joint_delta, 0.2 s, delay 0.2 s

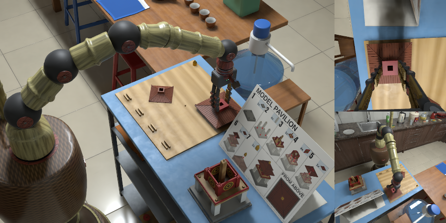R joints 6 46 17 56 0 61 -103, 796 -79 69, 0 0 -100, -99 -12 0, 47. Torso joints 163. Camera 22 -1242 1507, 28 62 -73, 91 -42 -1

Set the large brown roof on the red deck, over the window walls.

R507424485533501557497490
